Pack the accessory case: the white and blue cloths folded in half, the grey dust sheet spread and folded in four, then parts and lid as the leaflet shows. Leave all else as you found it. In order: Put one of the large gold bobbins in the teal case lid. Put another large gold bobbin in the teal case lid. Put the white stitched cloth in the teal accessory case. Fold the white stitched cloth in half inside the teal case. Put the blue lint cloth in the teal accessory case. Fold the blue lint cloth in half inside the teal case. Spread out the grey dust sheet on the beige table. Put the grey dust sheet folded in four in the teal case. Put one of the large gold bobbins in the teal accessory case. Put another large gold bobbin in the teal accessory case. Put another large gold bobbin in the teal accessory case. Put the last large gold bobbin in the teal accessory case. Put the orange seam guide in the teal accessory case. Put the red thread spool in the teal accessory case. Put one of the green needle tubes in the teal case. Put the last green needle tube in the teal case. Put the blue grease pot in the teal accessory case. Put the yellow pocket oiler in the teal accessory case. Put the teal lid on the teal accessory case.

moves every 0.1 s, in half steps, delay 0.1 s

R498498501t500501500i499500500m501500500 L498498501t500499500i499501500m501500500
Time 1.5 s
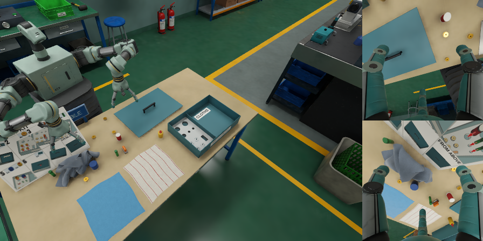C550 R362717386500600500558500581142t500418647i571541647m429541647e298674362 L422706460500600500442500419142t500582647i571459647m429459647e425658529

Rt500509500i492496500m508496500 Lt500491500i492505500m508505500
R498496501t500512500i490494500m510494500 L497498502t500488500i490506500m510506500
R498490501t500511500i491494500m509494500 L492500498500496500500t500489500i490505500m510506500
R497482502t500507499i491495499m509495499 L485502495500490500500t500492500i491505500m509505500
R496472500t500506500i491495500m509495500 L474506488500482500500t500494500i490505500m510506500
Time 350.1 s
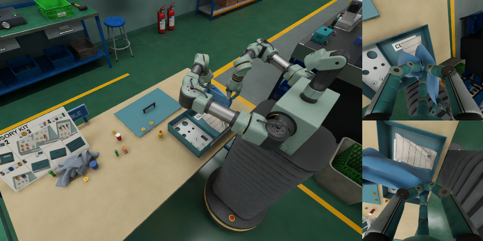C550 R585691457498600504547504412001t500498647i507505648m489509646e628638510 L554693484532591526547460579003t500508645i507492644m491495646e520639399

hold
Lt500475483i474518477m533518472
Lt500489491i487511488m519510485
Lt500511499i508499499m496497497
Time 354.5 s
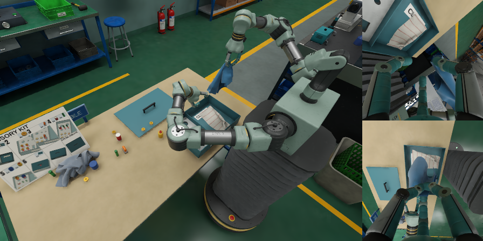C550 R578648483500600501530501405001t500498647i507505648m489509646e641607508 L540693455553569550441487580050t500533646i529483646m471484646e509656356

R496476519500508500500 L501514468492478479500
R498480515500506500500 L502510477495484484500
R499488510 L503506486496490490500
R502492506500502500500 L503502493
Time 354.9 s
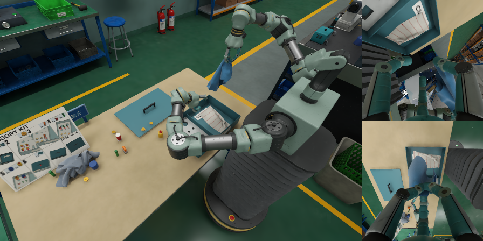C550 R577644486500600500526500403001t500498647i507505648m489509646e641605506 L539696450554565554431498572050t500533646i529483646m471484646e510659348

hold
hold
hold
hold
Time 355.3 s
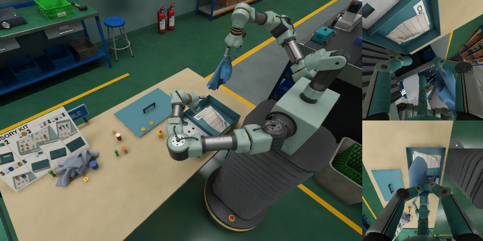C550 R576644486500600500525500403001t500498647i507505648m489509646e641604506 L539696449555564554430500571050t500533646i529483646m471484646e510659347

hold
hold
R507498500 L504496500
hold
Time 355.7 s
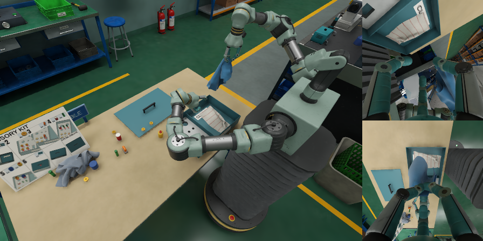C550 R576644486500600500525500403001t500498647i507505648m489509646e641604506 L539696449555564554430500572050t500533646i529483646m471484646e510659347

hold
hold
hold
hold
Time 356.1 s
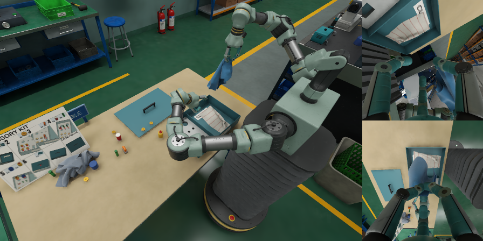C550 R577644486500600500525500403001t500498647i507505648m489509646e642604506 L539696449555564554430500572050t500533646i529483646m471484646e510659347

hold
hold
hold
hold
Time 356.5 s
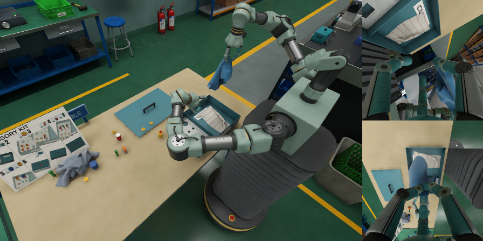C550 R577644486500600500525500403001t500498647i507505648m489509646e642604506 L539696449555564554430500572050t500533646i529483646m471484646e510659347

hold
hold
hold
hold
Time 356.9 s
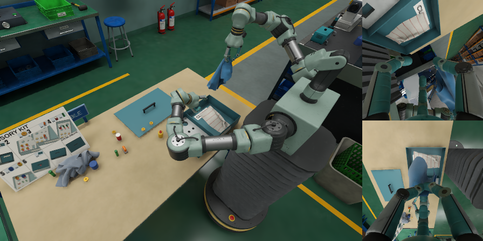C550 R577644486500600500525500403001t500498647i507505648m489509646e642604506 L539696449555564554430500572050t500533646i529483646m471484646e510659347

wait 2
L506498501t500505500i504498500m496497500
L507498503499500498500
L512502511500498496500
L516504521497494492500
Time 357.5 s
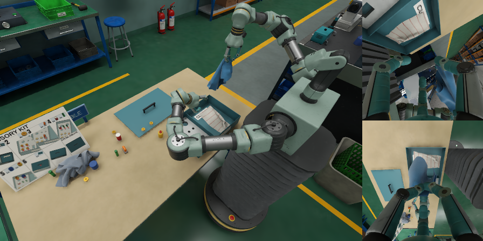C550 R577644486500600500525500403001t500498647i507505648m489509646e642604506 L540696450555564554430500572058t500537646i532482647m468481646e510659347

L523508533496492490500
L528512544494488487500
L534514550495488484500
L534516554494486483500
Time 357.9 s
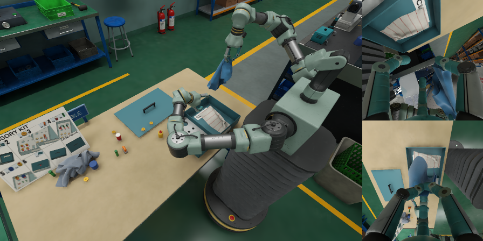C550 R577644486500600500525500403001t500498647i507505648m489509646e642604506 L543698455556562555427506568060t500538646i533481647m467481646e510661352

L536516553494486483500
L535514551494486483500
L530512543494488487500
L524510534495492489500
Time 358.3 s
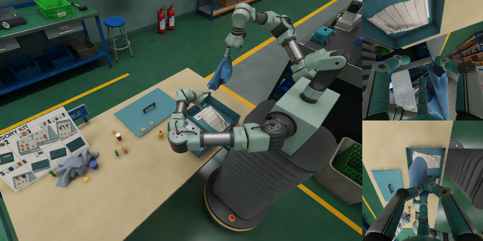C550 R577644486500600500525500403001t500498647i507505648m489509646e642604506 L549701464558558557423517562060t500538646i533481647m467481646e511665359

L516506521
L510502512500496496500
L505498504
L503496501500498500500
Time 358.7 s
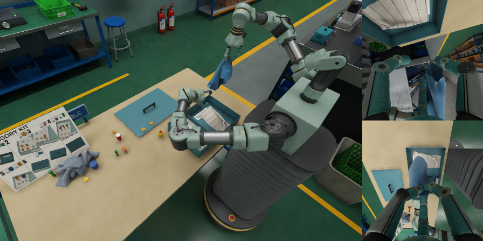C550 R577644486500600500525500403001t500498647i507505648m489509646e642604506 L551703468559557557422521559060t500538646i533481647m467481646e511668364

L503496498
hold
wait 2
R502498499500502500500
R502498499500504500500
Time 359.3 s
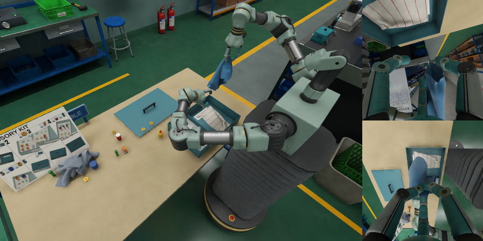C550 R577644486500600500525500403001t500498647i507505648m489509646e642604506 L551702468558557558422521559060t500538646i533481647m467481646e511668364

R503498498500510500500 L506498498502500499500
R503498498500516500500 L509498499
R504498500500526500500 L513498499503500498500
R504498500500534500500 L515496498505500497500
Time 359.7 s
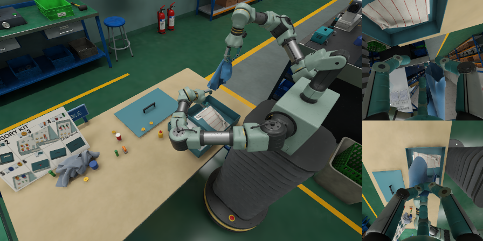C550 R577644486500600500521500402001t500498647i507505648m489509646e642604506 L551703468559557558422521559060t500538646i533481647m467481646e511668363

R504498500500540500500 L517496496506500494500
R503498498500544500500 L517496496506500494500
R503498498501544502500 L519498497506500494500
R502498499501544502500 L519498497
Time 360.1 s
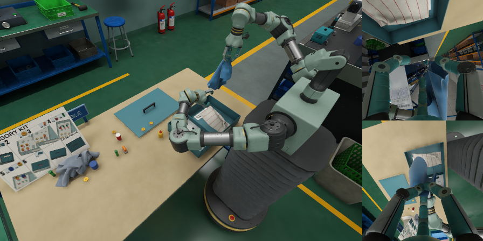C550 R577644486500600500500500400001t500498647i507505648m489510646e641605506 L554702468560553559422521559060t500538646i533481647m467481646e512670362

R503498501500544500500 L519498497504500495500
R504496500498546501500 L518496498506500494500
R503498498500546500500 L518496498506500494500
R503498498500546500500 L518496498507500496500
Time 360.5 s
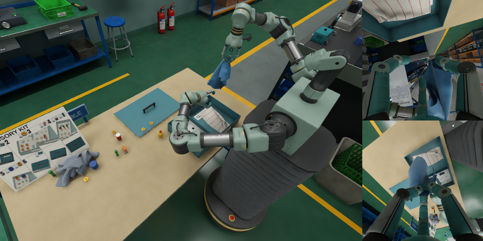C550 R577644486500600500474500403001t500498647i507505648m489510646e641606507 L556702467562550561423522560060t500538646i533481647m467481646e512672361

R503498498500544500500 L519496497507500496500
R503498498500544500500 L519498497506500494500
R504496500500544500500 L519498497506500494500
R503498501500544500500 L519498497504500495500
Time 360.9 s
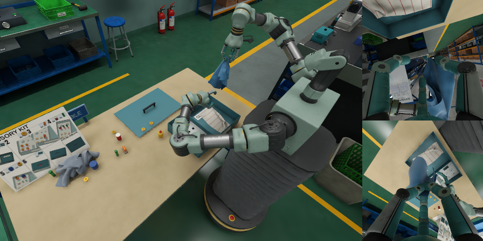C550 R577644486500600500450500414001t500498647i507505648m489510646e641607507 L559702467563546563424522561060t500538646i533481647m467481646e513674360

R503498501500544500500 L519496497505500497500
R502498499500544500500 L518496498505500497500
R503498498500546500500 L518496498506500494500
R503498498501546502500 L517498496506500494500
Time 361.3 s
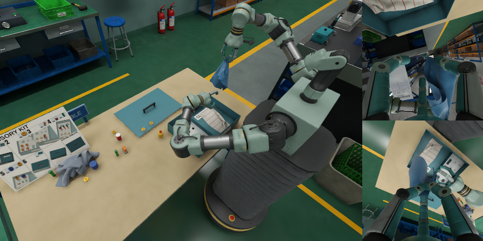C550 R577644486500600500429500429001t500498647i507505648m490510646e640608507 L562702467564542564424523561060t500538646i533481647m467481646e514676359

R503498498501544502500 L519496497506500494500
R504498500500544500500e489516502 L519496497507500496500
R504498500500544500500 L519496497506500494500
R503498498500542500500 L518496498
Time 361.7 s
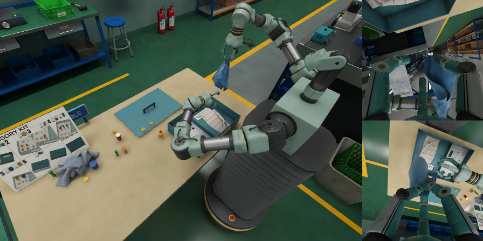C550 R577644486500600501413500450001t500498647i507505648m490510646e639609508 L564701466566538565425524562060t500538646i533481647m467481646e515679358

R502498499500536500500 L515498498504500495500
R502498499500528500500 L513498499
R504496500500518500500
hold
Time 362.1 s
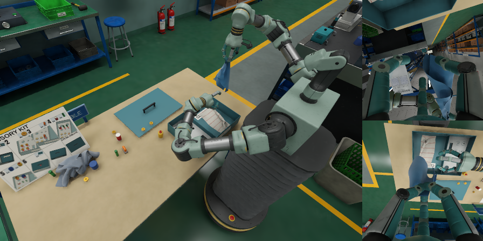C550 R577644486500600500404500471001t500498647i507505648m490510646e638611508 L567701466567535566426524563060t500538646i533481647m467481646e515681358

hold
R502498499
hold
hold
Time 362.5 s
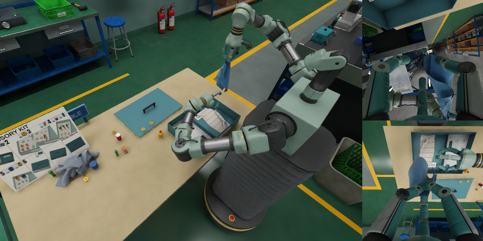C550 R577644486500600500403500474001t500498647i507505648m490510646e638611508 L567701466567534566426524563060t500538646i533481647m467481646e515681358

hold
hold
hold
hold
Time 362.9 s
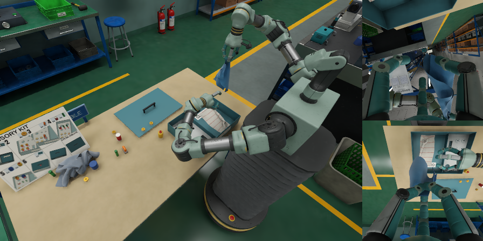C550 R577644486500600500403500474001t500498647i507505648m490510646e638611508 L567701466567534566426524563060t500538646i533481647m467481646e515681358

hold
hold
hold
hold
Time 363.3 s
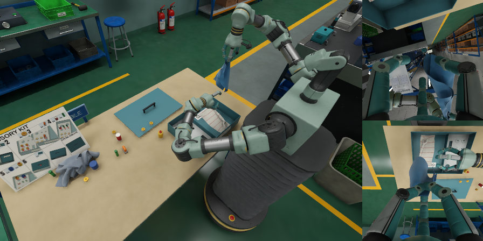C550 R577644486500600500403500474001t500498647i507505648m490510646e638611508 L567701466567534566426524563060t500538646i533481647m467481646e515681358

hold
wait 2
L504498500503500501500t500497500i496502500m503502500
L507498500t500493500i494503500m506504500
L512498504504496502500t500493499i490506498m510506498
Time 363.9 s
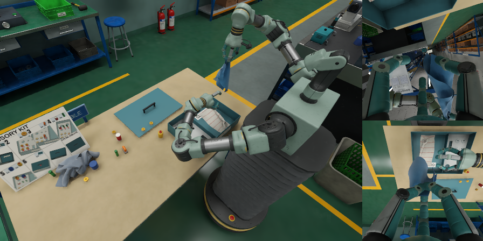C550 R577644486500600500403500474001t500498647i507505648m490510646e638611508 L567701466567534566426524563058t500537646i532482647m468481646e515681358

L518498510505492504500t500498500i498501500m502501500e499496506
R504498500 L529498515508486505500t500496501i497502501m503502501e498494508
L537498521513482506500t500497501i499501501m501501501
L541498524513480506500t500495499i493504498m507504498
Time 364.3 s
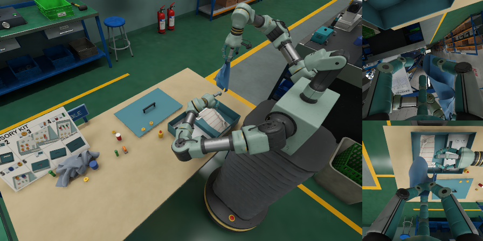C550 R577644486500600500403500474001t500498647i507505648m490510646e638611508 L569702468564533569423521560045t500531646i526485646m474485646e515681358

L541498524513480506500t500484493i479512490m521512490
L542496521513480506500t500500501i501499500m499500500e515534519
L545496521515480505500t500505502i507496503
L546498523516478506500
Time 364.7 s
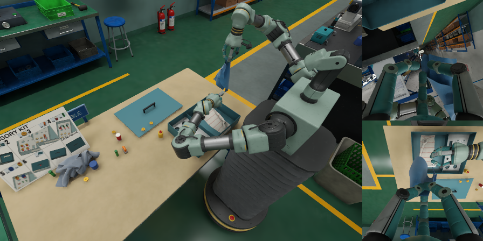C550 R577644487500600500403500474001t500498647i507505648m490510646e638611508 L575702472554530578416514553018t500520643i513492642m486492642e516681361

L545496526516476506500
L543496527517474508500
L542498528517474508500
L538498526516476506500e598608523
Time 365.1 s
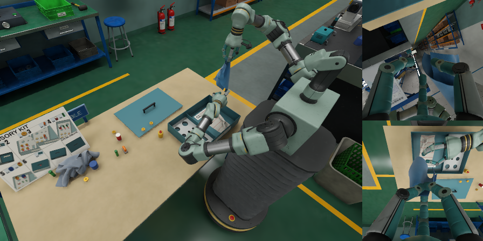C550 R577644486500600500403500474001t500498647i507505648m490510646e638611508 L582701476543524587410507543039t500528646i524486647m476487646e526700363

L533498522513480506500e602598518
L526498514509486504500e594582514
L514498507505490504500e568554509
L507498503e539530506
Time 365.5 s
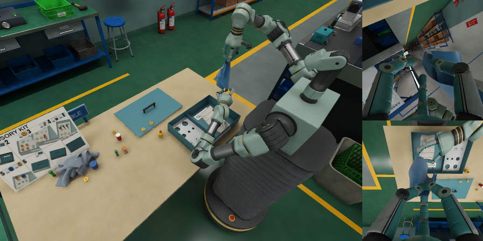C550 R577644487500600500403500474001t500498647i507505648m490510646e638611508 L588701480532518593405501533040t500528646i524486647m476486646e542716366

L503498501e517512504
Le506504501
hold
hold
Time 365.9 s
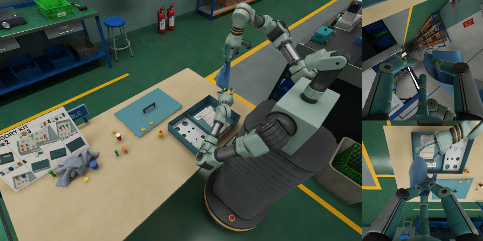C550 R577644487500600500403500474001t500498647i507505648m490510646e638611508 L588701481530518594405500530040t500528646i524486647m476486646e547720366

hold
hold
hold
hold
L501498497
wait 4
L503498498e508506502
L506498501e515510505
L509496504e520514509
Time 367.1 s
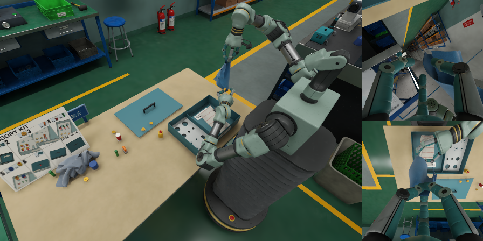C550 R577644487500600500403500474001t500498647i507505648m490510646e638611508 L588701481530518594405500530040t500528646i524486647m476486646e548721366

L512498507e522514512
L515498509e524514515
L515498512e527514516
L515498512e525512517
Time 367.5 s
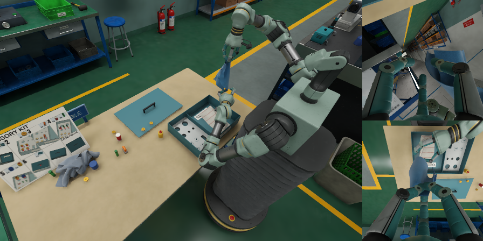C550 R577644487500600500403500474001t500498647i507505648m490510646e638611508 L590701482530517594405500530040t500528646i524486647m476486646e552723367

L515500512
L513500513
L510500512
L509500511
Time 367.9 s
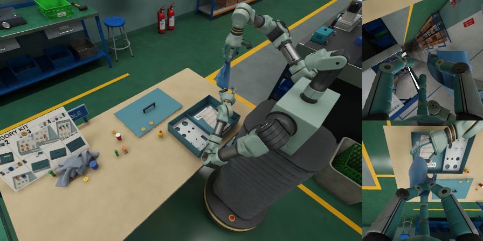C550 R577644487500600500403500474001t500498647i507505648m490510646e638611508 L592702484530518594405500530040t500528646i524486647m476486646e556725370

L508498509
L506498506
hold
L503498501
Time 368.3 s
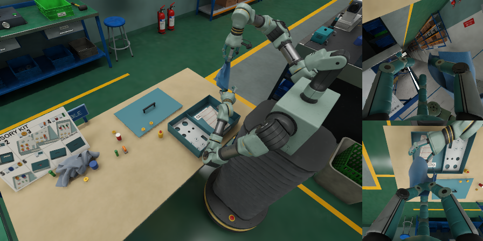C550 R577644487500600500403500474001t500498647i507505648m490510646e638611508 L593702486530518594405500530040t500528646i524486647m476486646e557725372

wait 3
L499498498t500496500i496502500m503501501
L496498500
L493498500t500495500i496503500m504502500
L493496500t500496500i496503500m505503500
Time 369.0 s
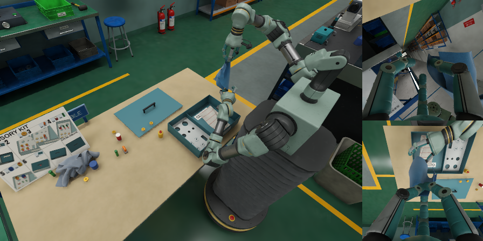C550 R577644487500600500403500474001t500498647i507505648m490510646e638611508 L593702487530518594405500530035t500525646i522487647m477487647e557725372

L493496500t500496500i496503500m505503500
L493496500t500496500i495502500m505503500
L494498502t500496500i495502500m505503500
L494498502t500496500i495502500m505503500
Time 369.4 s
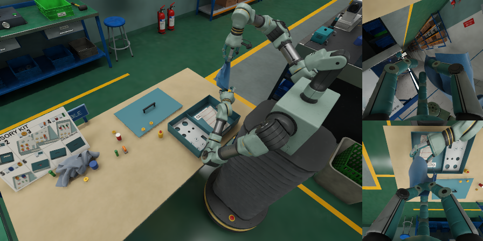C550 R577644487500600500403500474001t500498647i507505648m490510646e638611508 L591702487530518594405500530023t500520646i517491647m483490647e556725372

L494498502t500496500i495503500m505503500
L493496500t500496500i495503500m505503500
L494496499t500496500i495503499m505503499
L494496499t500496500i495503499m505503499
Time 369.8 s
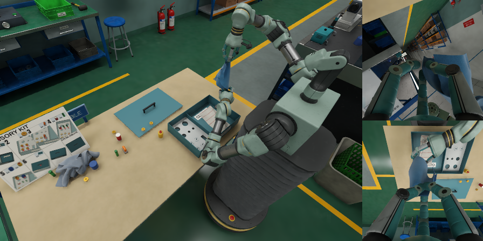C550 R577644487500600500403500474001t500498647i507505648m490510646e638611508 L590702488530518594405500530011t500515646i511493647m488493647e555724372

L497498499t500495500i495503500m505503500
L497498499t500495500m504502500
Lt500495500i496503500m505503500
Lt500494499i494504499m506504499
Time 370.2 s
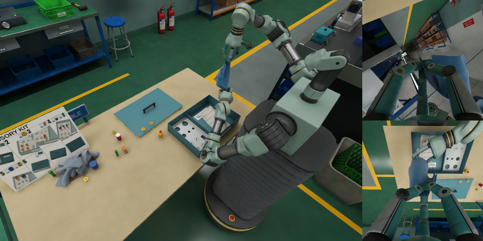C550 R577644487500600500403500474001t500498647i507505648m490510646e638611508 L589702488530518594405500530002t500511647i507496647m493496647e555724372

Lt500497499m507504499
Lt500493497i493505496m507505496
Lt500488494i488508492m513508491
Lt500484492i483510488m518511487
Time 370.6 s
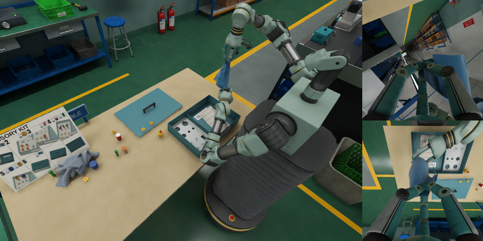C550 R577644487500600500403500474001t500498647i507505648m490510646e638611508 L589702488530518594405500530000t500511648i505496649m494496649e554724372

Lt500484492
hold
hold
Li483511488
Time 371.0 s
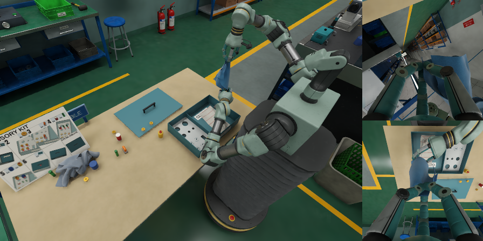C550 R577644487500600500403500474001t500498647i507505648m490510646e638611508 L589702488530518594405500530000t500509648i505496648m494496649e554724372

hold
hold
hold
hold
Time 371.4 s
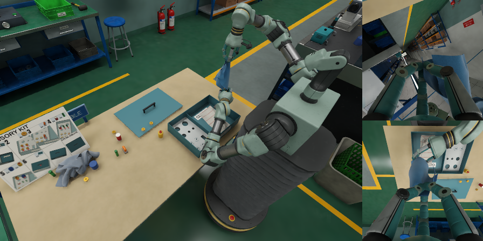C550 R577644487500600500403500474001t500498647i507505648m490510646e638611508 L589702488530518594405500530000t500509648i505496648m494496649e554724372

hold
L501496497
L500494496
R504498500500496500500 L495490489497502502500
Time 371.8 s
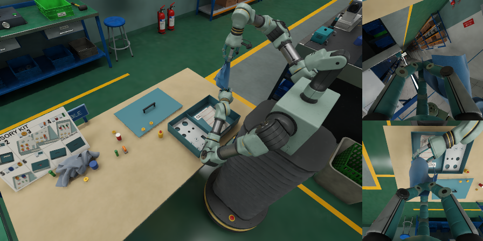C550 R577644487500600500403500474001t500498647i507505648m490510646e638611508 L589702488530518594405500530000t500509648i505496648m494496649e554724372

R505500504500490500500 L487484480490504504500
R508502509500482500500 L478476469484508508500
R510506512500476500500 L470472460478510510500
R511506514500472500500 L465466456475512509500
